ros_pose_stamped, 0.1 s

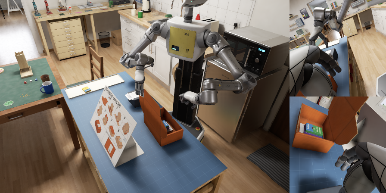R 533 -84 137, 3 2 -100, 87 49 4, 72, tips 11 7 134, 25 95 135, 6 95 135, -11 96 131. L 518 279 172, -27 -23 -94, 10 96 -26, 58, tips 13 -14 134, 25 -88 135, 7 -88 135, -11 -44 71. Base. Camera 1521 669 992, -65 -48 -59, -59 81 -1
right_pose: {position: {x: 0.5332, y: -0.0840, z: 0.1375}, orientation: {x: 0.507, y: 0.862, z: 0.018, w: 0.007}}
right_gripper: {position: 0.0721}
right_thumb: {thumb_x: 0.0114, thumb_y: 0.0067, thumb_z: 0.1340}
right_index: {index_x: 0.0251, index_y: 0.0951, index_z: 0.1354}
right_middle: {middle_x: 0.0064, middle_y: 0.0951, middle_z: 0.1350}
right_ring: {ring_x: -0.0109, ring_y: 0.0958, ring_z: 0.1308}
left_pose: {position: {x: 0.5181, y: 0.2790, z: 0.1717}, orientation: {x: -0.067, y: -0.982, z: 0.124, w: 0.129}}
left_gripper: {position: 0.0583}
left_thumb: {thumb_x: 0.0125, thumb_y: -0.0137, thumb_z: 0.1338}
left_index: {index_x: 0.0252, index_y: -0.0881, index_z: 0.1352}
left_middle: {middle_x: 0.0071, middle_y: -0.0882, middle_z: 0.1351}
left_ring: {ring_x: -0.0107, ring_y: -0.0436, ring_z: 0.0711}
base: {forward: 0.0000, left: 0.0000, turn_left: 0.000}

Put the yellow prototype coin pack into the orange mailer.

right_pose: {position: {x: 0.5407, y: -0.1387, z: 0.1340}, orientation: {x: 0.546, y: 0.838, z: 0.013, w: 0.006}}
right_gripper: {position: 0.0716}
right_thumb: {thumb_x: 0.0119, thumb_y: 0.0067, thumb_z: 0.1341}
right_index: {index_x: 0.0251, index_y: 0.0952, index_z: 0.1355}
right_middle: {middle_x: 0.0063, middle_y: 0.0952, middle_z: 0.1350}
right_ring: {ring_x: -0.0109, ring_y: 0.0951, ring_z: 0.1308}
left_pose: {position: {x: 0.5183, y: 0.2788, z: 0.1716}, orientation: {x: -0.067, y: -0.982, z: 0.123, w: 0.129}}
left_gripper: {position: 0.0584}
left_thumb: {thumb_x: 0.0123, thumb_y: -0.0142, thumb_z: 0.1337}
left_index: {index_x: 0.0253, index_y: -0.0874, index_z: 0.1351}
left_middle: {middle_x: 0.0071, middle_y: -0.0883, middle_z: 0.1351}
left_ring: {ring_x: -0.0107, ring_y: -0.0436, ring_z: 0.0712}
